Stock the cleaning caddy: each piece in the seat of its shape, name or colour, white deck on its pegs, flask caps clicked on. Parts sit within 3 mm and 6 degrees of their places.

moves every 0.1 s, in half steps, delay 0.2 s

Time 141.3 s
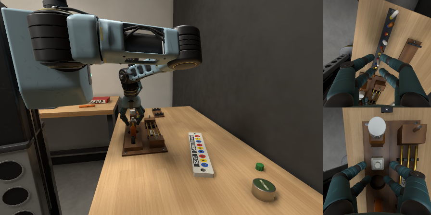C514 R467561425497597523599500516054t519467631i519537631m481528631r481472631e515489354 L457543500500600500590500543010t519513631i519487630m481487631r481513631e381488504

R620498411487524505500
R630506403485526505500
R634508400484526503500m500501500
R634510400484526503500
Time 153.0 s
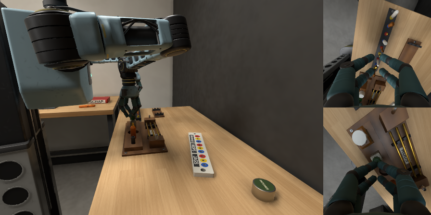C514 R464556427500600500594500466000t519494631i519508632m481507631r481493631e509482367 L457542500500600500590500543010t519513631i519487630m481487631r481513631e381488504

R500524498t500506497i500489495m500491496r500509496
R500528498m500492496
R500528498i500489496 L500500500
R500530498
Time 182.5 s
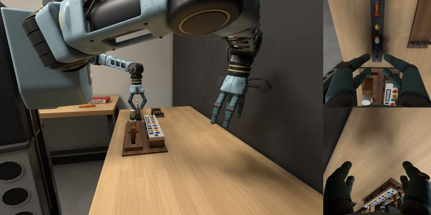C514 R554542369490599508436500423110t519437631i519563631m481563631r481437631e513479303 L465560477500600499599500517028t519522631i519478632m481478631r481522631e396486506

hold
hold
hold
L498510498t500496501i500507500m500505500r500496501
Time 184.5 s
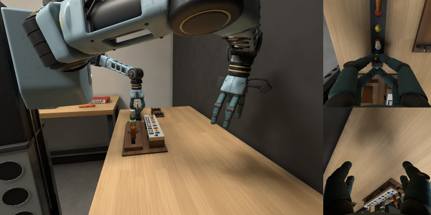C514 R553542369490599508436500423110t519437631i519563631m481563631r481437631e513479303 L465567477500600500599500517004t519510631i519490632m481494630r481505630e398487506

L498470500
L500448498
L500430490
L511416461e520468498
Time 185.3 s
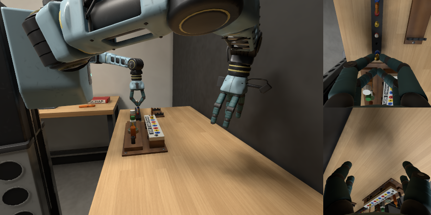C514 R553542369490599508436500423110t519437631i519563631m481563631r481437631e513478304 L468550470500600500598499517004t519510631i519490632m481494630r481505630e404481506

L553498346e655468445
L552500344
L552500342
L552502342
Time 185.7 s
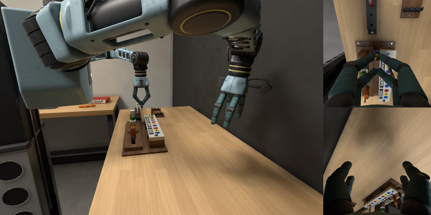C514 R554542369490599508436500423110t519437631i519563631m481563631r481437631e513478303 L477547446500600501599500517004t519510631i519490632m481494630r481505630e429475498

L552500342
L552500342
L552502344
L550508350
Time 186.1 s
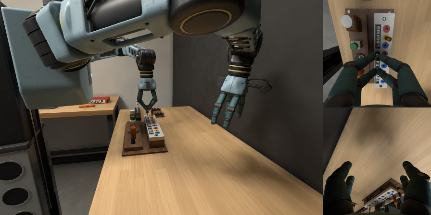C514 R554542368490599508436500423110t519437631i519563631m481563631r481437631e512478303 L487547420499600501599501517004t519510631i519490632m481494630r481505630e451474481

L544516366
L531526403
L517534440
L507526472
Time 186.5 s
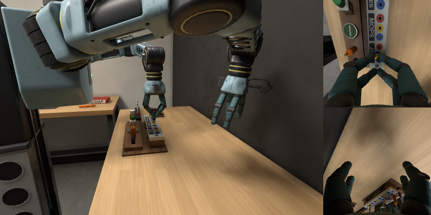C514 R554542368490599509436500423110t519437631i519563631m481563631r481437631e512478303 L495549396499600501599501517004t519510631i519490632m481494630r481505630e464477461

hold
L500504498
hold
hold
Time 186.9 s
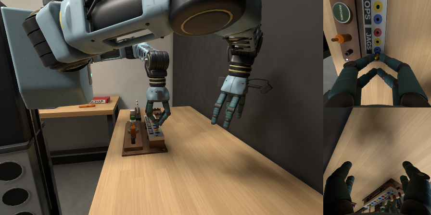C514 R554542368490599509436500423110t519437631i519563631m481563631r481437631e513478303 L497553390500600500599500517004t519510631i519490632m481494630r481505630e465479457

hold
L496502501
L496506501
L496510501
L498510500
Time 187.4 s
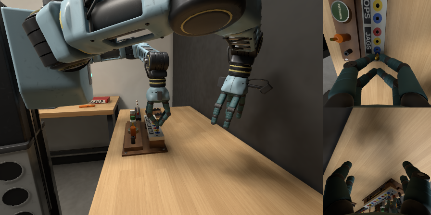C514 R554542368490599509436500423110t519437631i519563631m481563631r481437631e513478303 L497553390500600500599500517004t519510631i519490632m481494630r481505630e465479457

L498510502
L498508502
hold
hold
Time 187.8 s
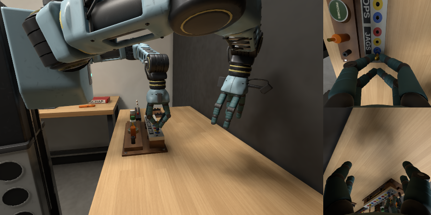C514 R554542368490599509436500423110t519437631i519563631m481563631r481437631e513478303 L497555390500600500599500517004t519510631i519490632m481494630r481505630e465480457

hold
L496508501t500493497i500513494m500508496r500492496
L496516501t500498499i500504498m500503499r500497499
L496516501t500501500i500499500m500499500r500501500
L498508500t500503500i500497500m500497500r500503500
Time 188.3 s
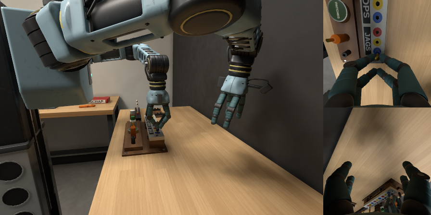C514 R554542368490599509436500423110t519437631i519563631m481563631r481437631e513478303 L497556391500600500599500517005t519511631i519490632m481494630r481506630e465481457

L498486500t500505500i500495500m500495500r500505500
L497466505t500512499i500488499m500487500r500513500e495476505
L490444524t500509499i500490499r500513500e486464525
L479432551t500505499i500494499
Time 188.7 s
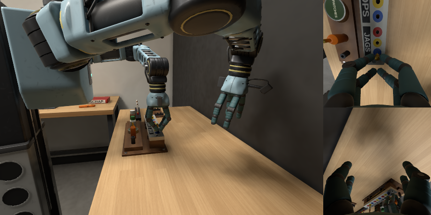C514 R554542368490599509436500423110t519437631i519563631m481563631r481437631e513478303 L497556390500600500599500517013t519515631i519486632m481490630r481509630e465480457

L466444590t500501500m500495500r500505500
L454466624
L448486646
L443496655
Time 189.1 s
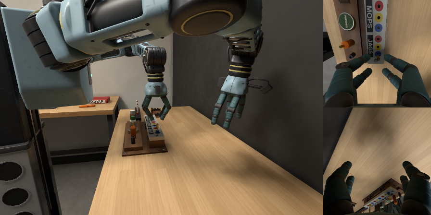C514 R554542368489599509436500423110t519437631i519563631m481563631r481437631e513478303 L494547400501600500598499517028t519522631i519478631m481480631r481521631e459474470

L444498657500500502500t500499500
L441500655
L441500655
L441500655e361514583
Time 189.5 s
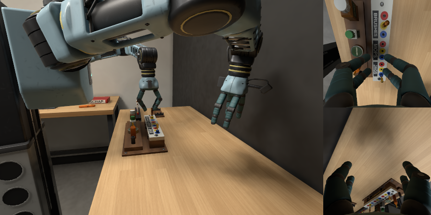C514 R554542368489599509436500423110t519437631i519563631m481563631r481437631e512478303 L485546426501600499598499517027t519522631i519478631m481479631r481521631e441474491

L442500657e354518568
L444500657e353524552
L443502655e354532537
L443506653
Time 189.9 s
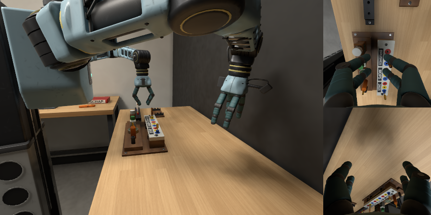C514 R554542368489599509436500423110t519437631i519563631m481563631r481437631e512478303 L476545452501600499598500517027t519521631i519478631m481479631r481521631e416477504

L447524640
L455542620
L468554581
L482552546
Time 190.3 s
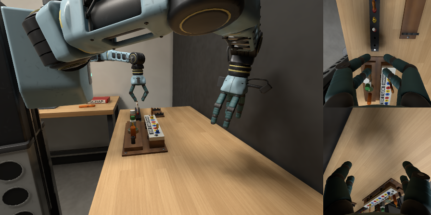C514 R553542369490599509436500423110t519437631i519563631m481563631r481437631e513478303 L467547476501600499598500517027t519521631i519478631m481479631r481521631e394484506

L491536518
hold
hold
hold
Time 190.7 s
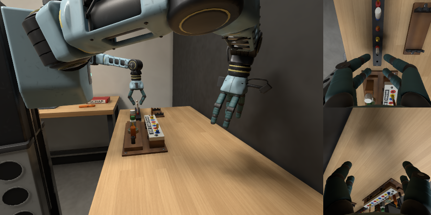C514 R554542369490599508436500423110t519437631i519563631m481563631r481437631e513478303 L464555485500600499598500517027t519521631i519478631m481479631r481521631e391486506

hold
L500512498t500496500i500505500m500504500r500496500
L500524498
L500534498t500496500i500505500
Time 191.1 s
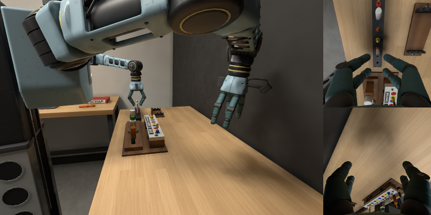C514 R553542369490599508436500423110t519437631i519563631m481563631r481437631e513478303 L464556485500600500598500517025t519521631i519479631m481479631r481520631e391486506

L500534500t500496500i500505500m500504500r500496500
L498526500t500496500i500505500r500496500
L498518498t500496500i500505500m500504500
L498508498t500496500i500505500m500504500r500496500
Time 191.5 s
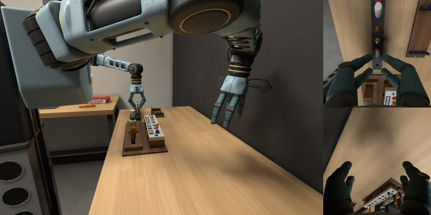C514 R554542369490599508436500423110t519437631i519563631m481563631r481437631e513478303 L464561485500600500598500517015t519516631i519484631m481483631r481516631e393487506

Lt500496500i500505500r500496500
Lt500496500i500505500m500504500
Lt500501500i500501500r500496500
Lt500501500m500504501r500496501
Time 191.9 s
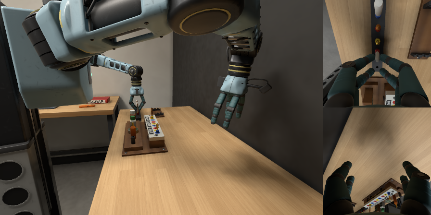C514 R553542369490599508436500423110t519437631i519563631m481563631r481437631e513478303 L464563485500600500598500517006t519511631i519489631m481488631r481511631e393488506

Lm500504501
Lm500504501r500496501
Lm500505500r500496500
L498498498t500496499i500506498m500504498r500495498
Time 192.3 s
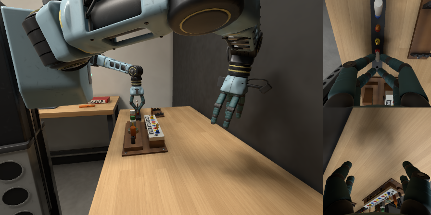C514 R554542369490599508436500423110t519437631i519563631m481563631r481437631e513478303 L464563485500600500598500517007t519513631i519489631m481492631r481508632e393488506

L498494498t500493497i500511495m500508495r500491495
L498484500t500491496i500514494m500512493r500488493
L498472500
L498454498t500492497i500514494r500489494
L500434498
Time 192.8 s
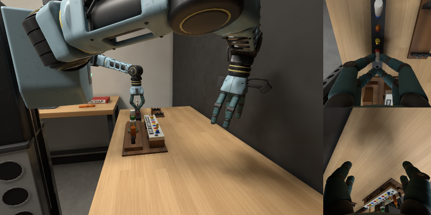C514 R554542369490599508436500423110t519437631i519563631m481563631r481437631e513478303 L464561485500600500598500517004t519511630i519491631m481494630r481505630e392487506

L501404496
L504382487e500468498
L516382456
L531400423
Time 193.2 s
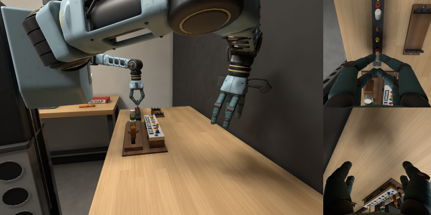C514 R553542369490599508436500423110t519437631i519563631m481563631r481437631e513478303 L464547484500600500598500517003t519511631i519491631m481494630r481505630e391485506

L545436390
L555468370
L559490359
L561498355e637456462
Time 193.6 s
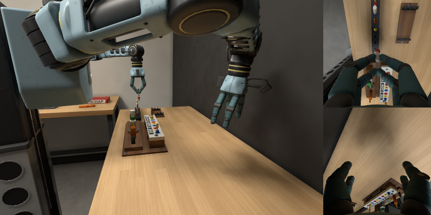C514 R553542369490599508436500423110t519437631i519563631m481563631r481437631e513478304 L471533469500600501598500517003t519511631i519491631m481494630r481505630e404476505

L560500353498500498500e639460448
L560502353e636466434
L559510355e632478423
L556522362
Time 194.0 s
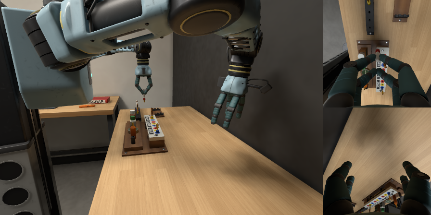C514 R554542369490599508436500423110t519437631i519563631m481563631r481437631e513478303 L481533448500600501598500517003t519511631i519491631m481494630r481505630e427469497

L546550388
L532578419
L516582456
L505566481
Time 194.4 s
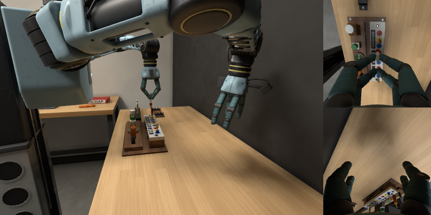C514 R554542368490599509436500423110t519437631i519563631m481563631r481437631e512478303 L490538427499600501599500517003t519511631i519491631m481494630r481505630e446469485

L499540494
hold
hold
hold
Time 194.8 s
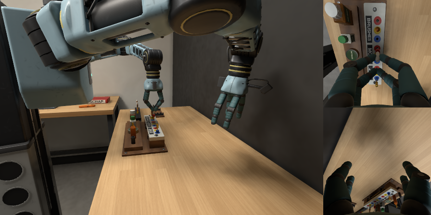C514 R554542368490599508436500423110t519437631i519563631m481563631r481437631e512478303 L492548423500600500598500517003t519511631i519491631m481494630r481505630e449473483

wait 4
L496500503
hold
hold
hold
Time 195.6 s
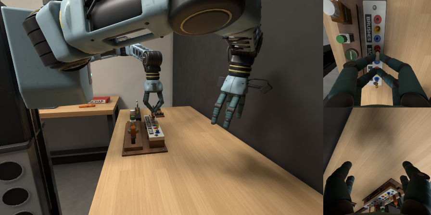C514 R554542368490599509436500423110t519437631i519563631m481563631r481437631e512478303 L492549423500600500598500517003t519511631i519491631m481494630r481505630e449474483

L496502503
L494506503
L494510501
L496512501
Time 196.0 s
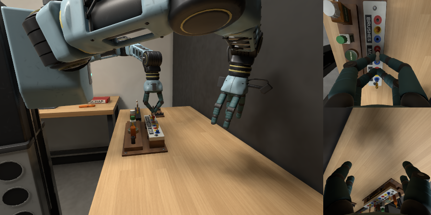C514 R554542368490599509436500423110t519437631i519563631m481563631r481437631e512478303 L491549423500600500598500517003t519511631i519491631m481494630r481505630e449474484

L498510500
L498508500
hold
hold
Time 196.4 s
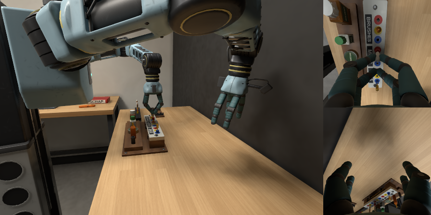C514 R554542368490599509436500423110t519437631i519563631m481563631r481437631e512478303 L491551423500600500598500517003t519511631i519491631m481494630r481505630e449475484

hold
L496508501t500494498i500510496m500509496r500492496
L498516500t500498500i500503499m500503499r500497499
L498516500t500501500i500499500m500499500r500501500
L498508500t500503500i500497500m500497500r500503500
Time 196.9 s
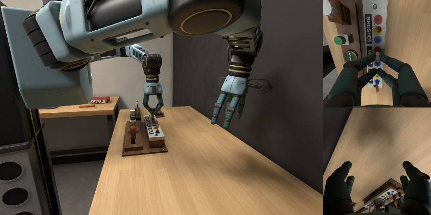C514 R554542368490599509436500423110t519437631i519563631m481563631r481437631e512478303 L491553423500600500598500517004t519511631i519491631m481494630r481506630e449475484

L496488501t500505500i500495500m500495500r500505500
L495470505t500511500i500488500m500488500r500513500
L490450520t500508500i500490500m500488500
L481442542t500504500i500493500r500510500
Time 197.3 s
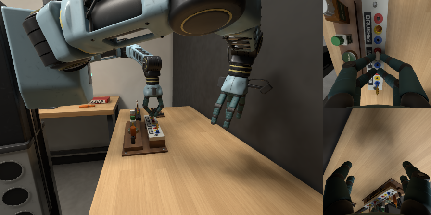C514 R554542368490599509436500423110t519437631i519563631m481563631r481437631e512478303 L491553423500600500598500517011t519515631i519487631m481490631r481509631e449475484

L466454580m500495500e431480554
L454472612e405494570
L444488635e384504576
L439496643
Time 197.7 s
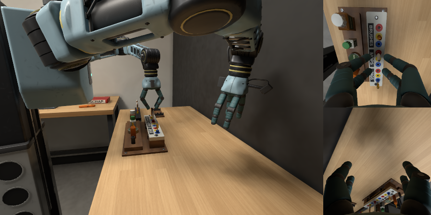C514 R554542368489599509436500423110t519437631i519563631m481563631r481437631e512478303 L487544434501600500598499517026t519521631i519479631m481479631r481520631e438472492

L437500644
L437500644
L438502646
L438502646
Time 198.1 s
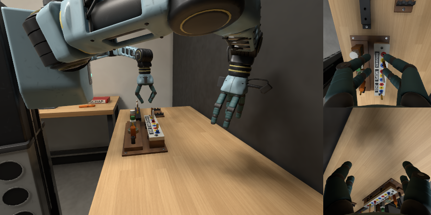C514 R554542369489599509436500423110t519437631i519563631m481563631r481437631e512478303 L478544455501600499598499517026t519521631i519479631m481479631r481521631e415475503

L437512644
L440526635
L453558606
L467582573
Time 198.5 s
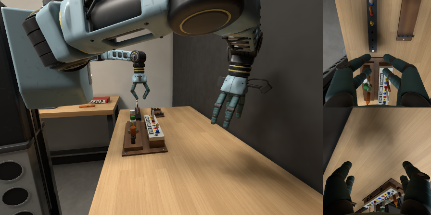C514 R553542369490599509436500423110t519437631i519563631m481563631r481437631e512478303 L468545479501600499598499517026t519521631i519479631m481479631r481521631e393483506

L483584540
L491568518e508504499
L497540505e511500502
Le508498501
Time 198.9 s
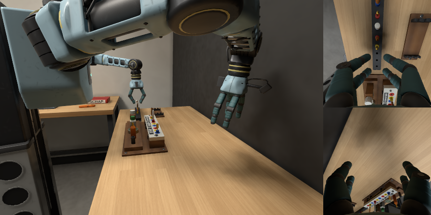C514 R553542369490599508436500423110t519437631i519563631m481563631r481437631e513478303 L463557492500600499598500517026t519521631i519479631m481479631r481521631e389487506

L496504499500500500500
L498500498
hold
hold
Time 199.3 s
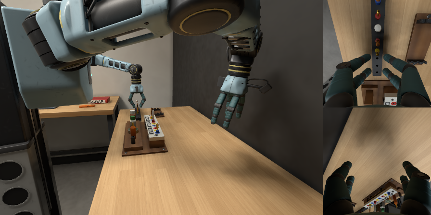C514 R553542369490599508436500423110t519437631i519563631m481563631r481437631e513478303 L462560492500600499598500517026t519521631i519479631m481479631r481521631e389487506

hold
hold
L499498496
hold
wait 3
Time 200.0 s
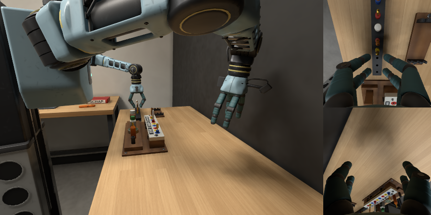C514 R553542369490599508436500423110t519437631i519563631m481563631r481437631e513478303 L463560492500600499598500517026t519521631i519479631m481479631r481521631e389487506

L498510498t500495500i500506500m500504500r500496500
L498520498
L498528498t500495500m500504500r500496500
L500530500t500495500i500506500m500504500r500496500
L500524498502500500500t500495500i500506500m500504500r500496500
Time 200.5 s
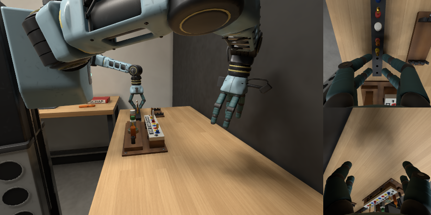C514 R553542369490599508436500423110t519437631i519563631m481563631r481437631e513478303 L463563491500600499598500517016t519516631i519484631m481482631r481517631e390487506

L498516498t500495500i500506500m500504500r500496500
Lt500495500i500506500m500504501r500496501
Lt500495500i500506500m500504501r500496501
Lt500500499i500501499m500504500r500496500
